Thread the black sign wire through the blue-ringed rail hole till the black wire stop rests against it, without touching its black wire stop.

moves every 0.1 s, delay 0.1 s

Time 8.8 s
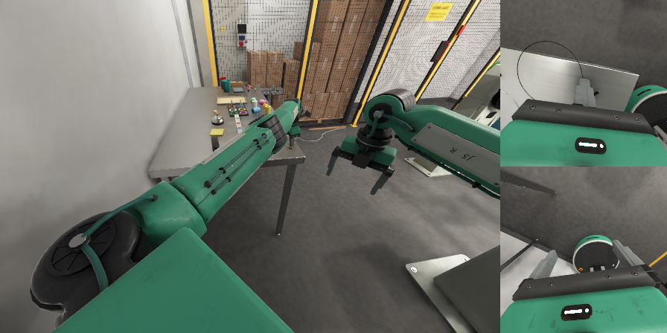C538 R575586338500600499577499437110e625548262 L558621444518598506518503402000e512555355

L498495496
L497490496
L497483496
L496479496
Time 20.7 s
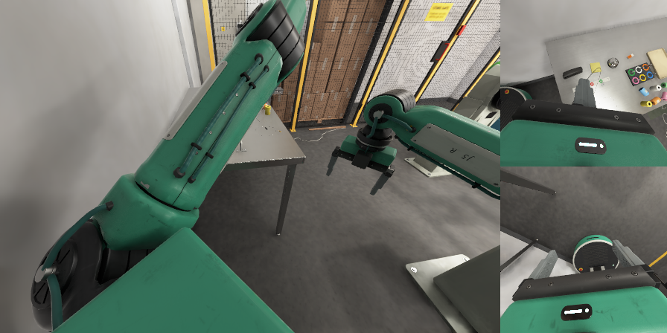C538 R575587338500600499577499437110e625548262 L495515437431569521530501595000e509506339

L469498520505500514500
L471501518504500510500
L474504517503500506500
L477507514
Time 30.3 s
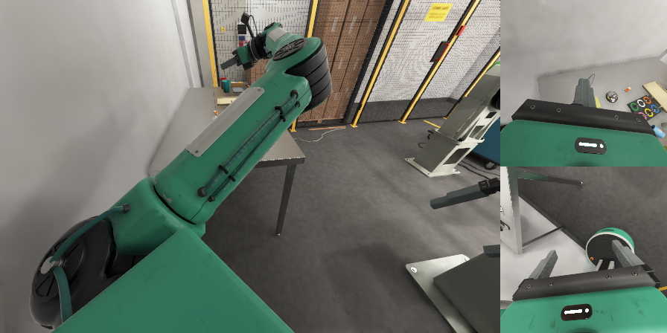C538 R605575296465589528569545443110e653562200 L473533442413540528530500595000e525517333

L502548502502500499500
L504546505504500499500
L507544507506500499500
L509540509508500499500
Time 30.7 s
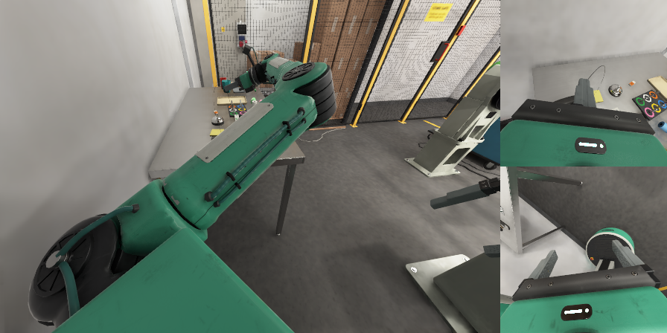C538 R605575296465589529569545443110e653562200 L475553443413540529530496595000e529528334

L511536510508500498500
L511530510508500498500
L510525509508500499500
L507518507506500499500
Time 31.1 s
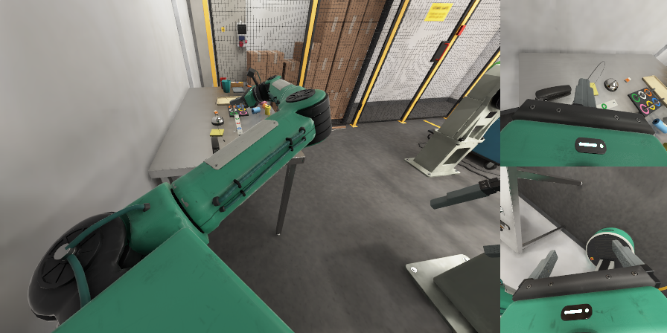C538 R605575296465589529569545443110e653562200 L479566447414538533530486594000e530536336

L504510504504500499500
L501503502
L500501500
hold
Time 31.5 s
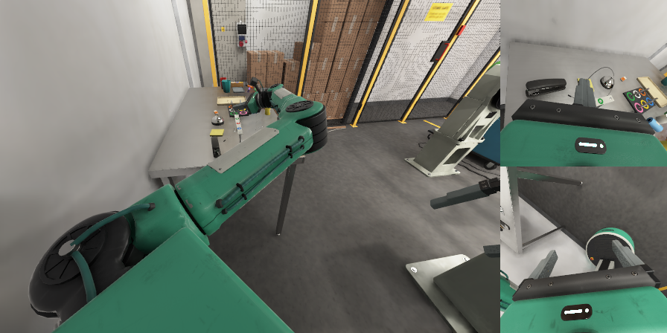C538 R605574295465589529569545443110e653562200 L482572450414536535530479593000e531541337

hold
hold
hold
L498499501
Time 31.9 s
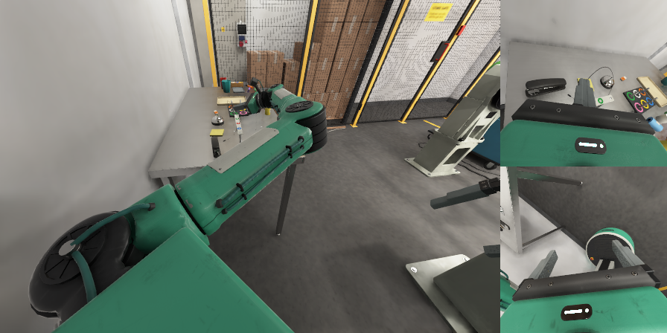C538 R605575295465589529569545443110e653562200 L482572450414537535530479593000e531541337

hold
L498500500
hold
hold
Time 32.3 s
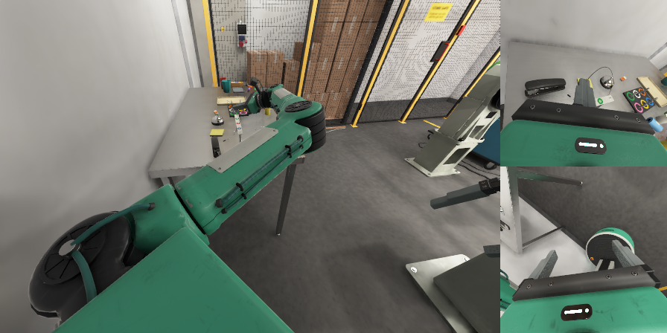C538 R605575295465589529569545443110e653562200 L482572450414537535530479593000e530541338

L499501498500500501500
L499503496501500503500
L499505494501500505500
L499506494501500506500
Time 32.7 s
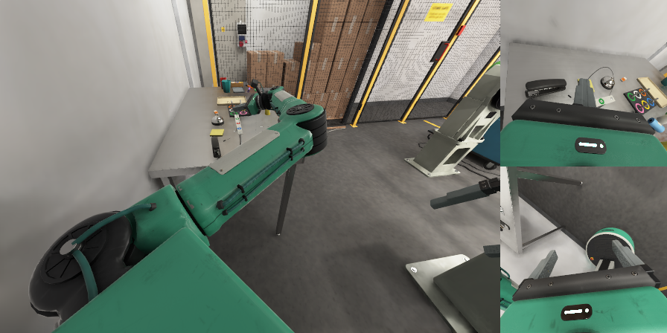C538 R605575296465589529569545443110e653562200 L482573449413534536530480593000e531542337

L500507495
L499506497500500502500
L498504498
L499503499
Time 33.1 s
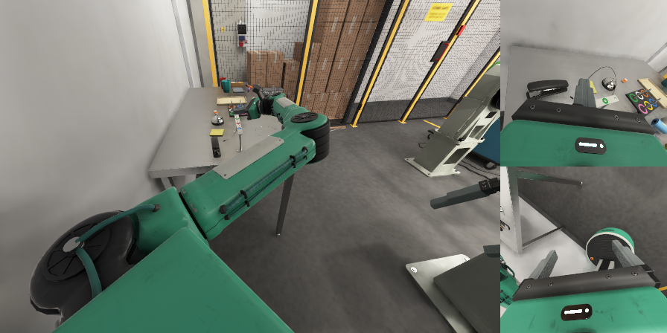C538 R605575296465589529569545443110e653562200 L482576448411529536531481593000e533547335

hold
hold
hold
L498501499
L497502499
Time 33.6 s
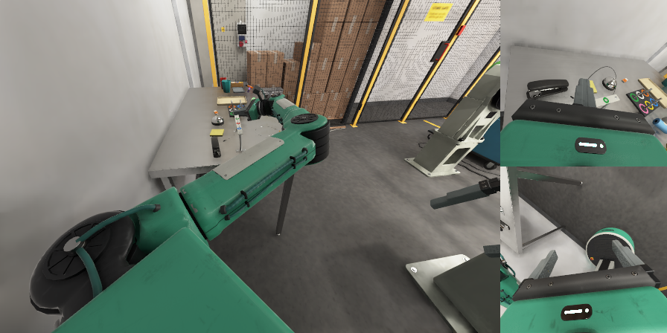C538 R605575296465589529569545443110e653562200 L482577448411529536531481593000e533547335

L498503499
L499503499
L500503499
L500504500
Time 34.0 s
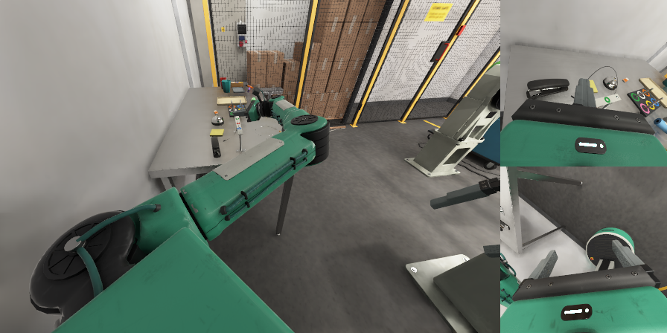C538 R605575296465589529569545443110e653562200 L482578447411529536531481593000e534548335

L500504500
L499505499
L499503499e498502503
Le498501502
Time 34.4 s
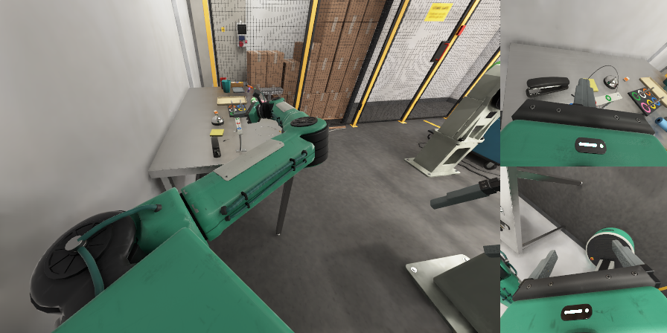C538 R605575296465589529569545443110e653562200 L482580447411529536531481593000e534549335

hold
hold
hold
L500502499500499500500
L501505498500498500500
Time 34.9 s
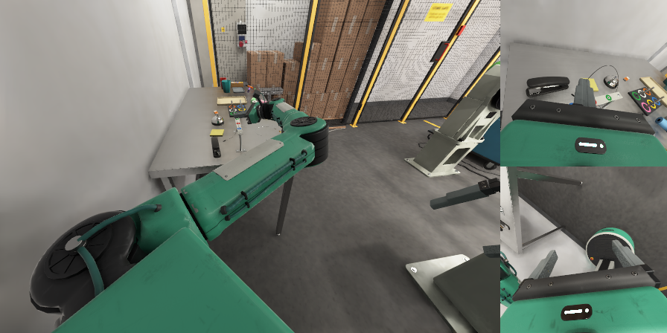C538 R605575296465589529569545443110e653562200 L482581447411529535531481593000e533549336

L502509498499497500500
L502511498499496499500
L502512498499496499500
L503512497499496500500
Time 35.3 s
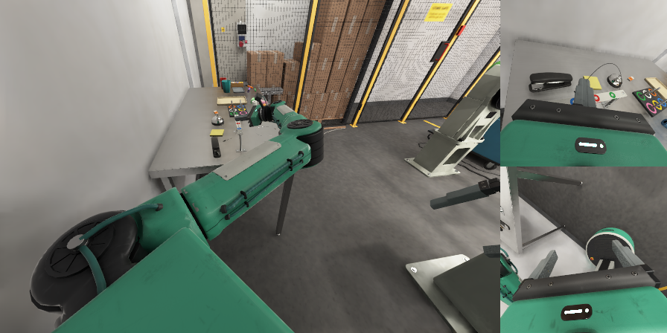C538 R605575296465589529569545443110e653562200 L483584447410530531526482595000e532551337

L503512497498496500500
L502510497497496499500
L500507498494497499500
L499506498491498499510
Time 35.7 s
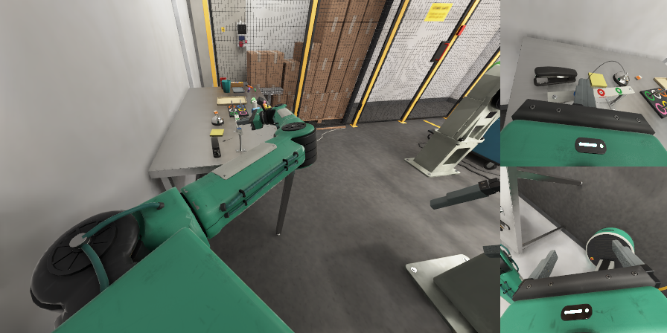C538 R605575295465589529569545443110e653562200 L485589446408531525521485597000e530555340

L497504498492498499506
L498501498495498499521
L499499498496498499500
L499499498496498499539
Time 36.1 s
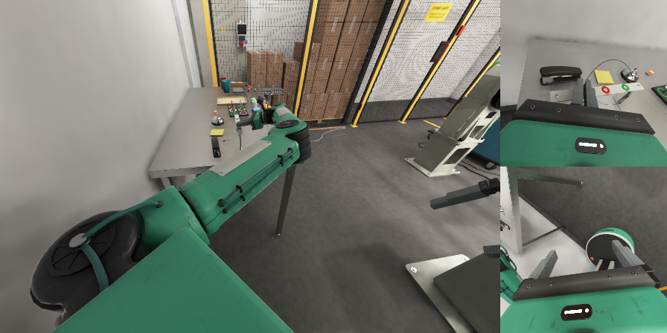C538 R605575295465589529569545443110e653562200 L485591445408534519518495598014e527554343

L499499497496498498500
L501499497497498498500
L508498497
L516499496
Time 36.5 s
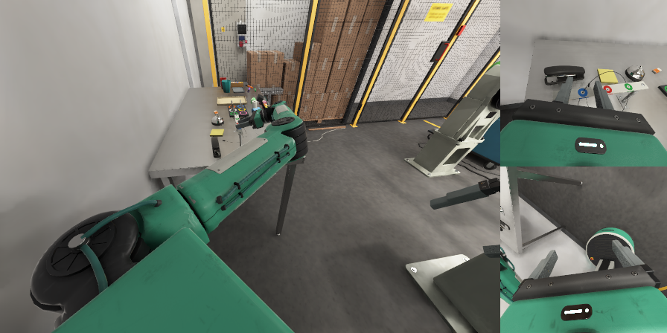C538 R605575295465589529569545443110e653562200 L486591445408537514515500599042e525554345

L521499495
L522501495
L515509497499500498500
L507519498499500497500
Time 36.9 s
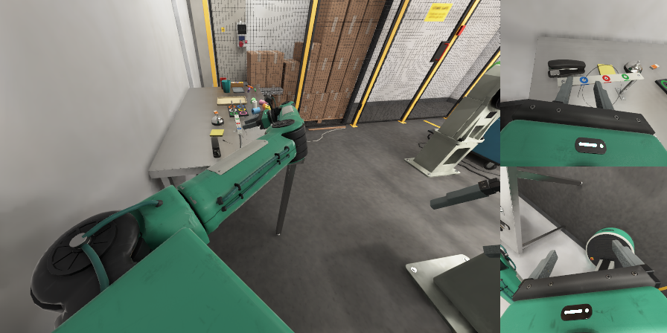C538 R605575296465589529569545443110e653562200 L495591443408538514515499599042e525555345

L500527499499500496500
L498531499499500496500
L495528499500500496500
L493525500500500496500e493508505
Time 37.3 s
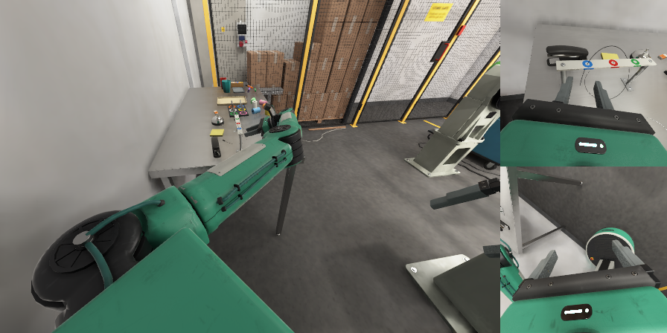C538 R605575295465589529569545443110e653562200 L495603443410542514515500599042e523559346

L487515501
L481505502
L478500502
L478499502
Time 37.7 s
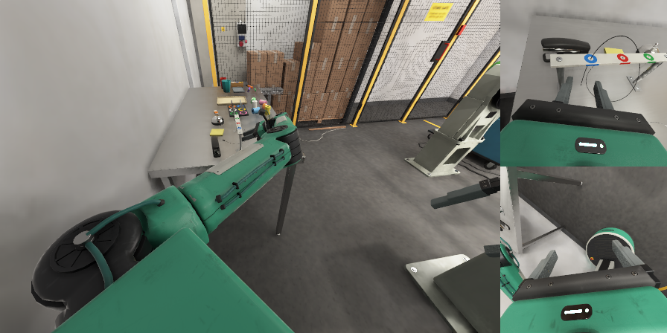C538 R605574295465589529569545443110e653562200 L488608444412545514515500599042e523560347

L482499502
L486499501
L492499500
hold
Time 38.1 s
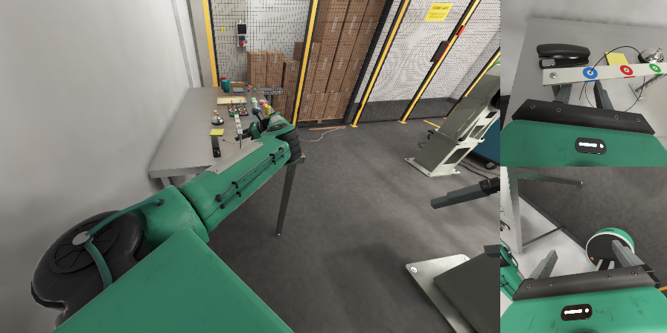C538 R605574295465589529569545443110e653562200 L483608445412545514515500599042e522559348

hold
L499499499500500500489
L499499498500500500466
L498499497
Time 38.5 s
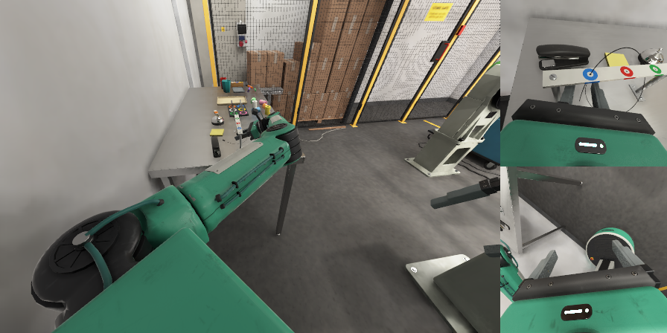C538 R605574295465589529569545443110e653562200 L483608445412545514515500599021e522559348

L499499496500500500490
L499499496
hold
hold
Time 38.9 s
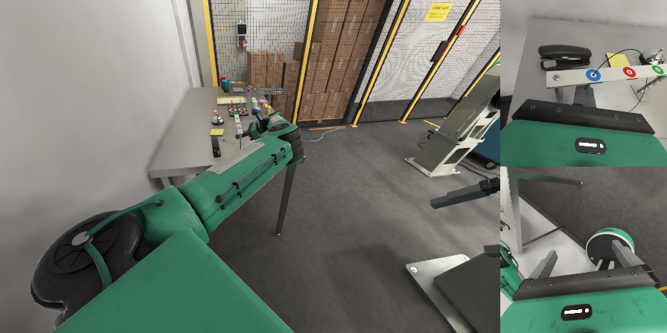C538 R605574295465589529569545443110e653562200 L482608444412545513515500599000e523558347

L500500499500500499500
L503500499500501498500
L508500499499502496500
L514501499498503493500
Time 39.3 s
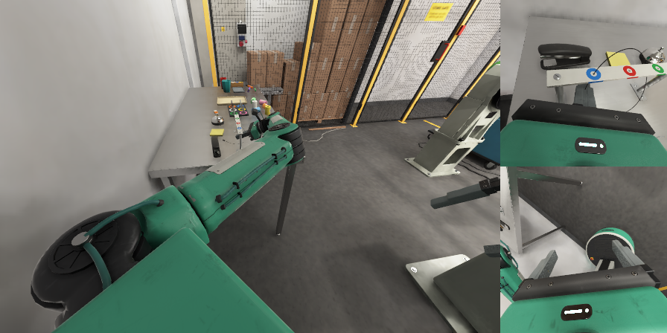C538 R605574295465589529569545443110e653562200 L483608444413547514516500599000e524558346

L519503498498503490500
L522505496497504487500
L525507494496505484500
L527508491496505482500
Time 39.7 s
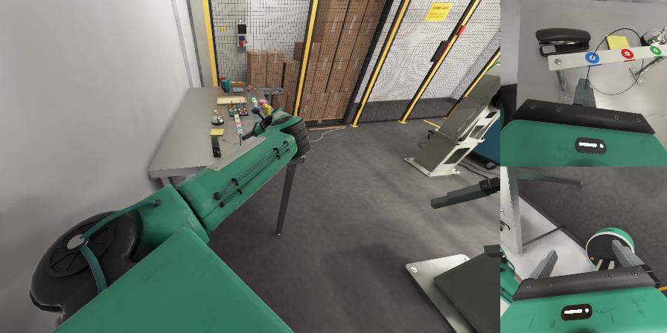C538 R605574295465589529569545443110e653562200 L492610443422560517521501598000e525553345

L529509489496506481500
L531508487495506482500
L532507485495506484500
L532506484495506486500
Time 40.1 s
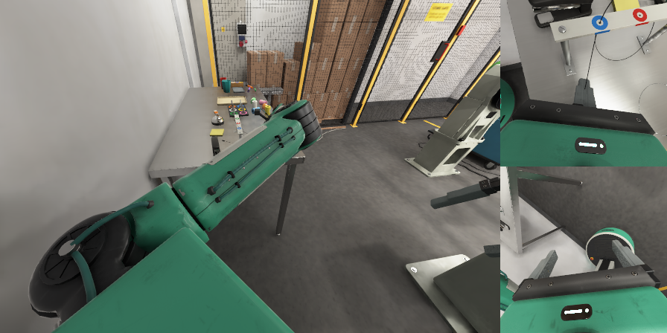C538 R605574295465589529569545443110e653562200 L507615438444581518531500595000e528540340

L532504483495505487500
L532502483496504488500e505490492
L532500483496504489500e505492492
L531500483496503490500
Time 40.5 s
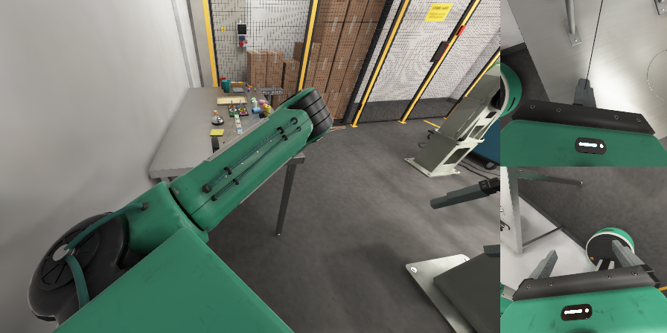C538 R605575296465589529569545443110e653562200 L519617432459590516537500593000e529535337

L531499484496501491500
L532500484497501493500
L532500485497500494500e506504493
L532500485498500495500e509509493
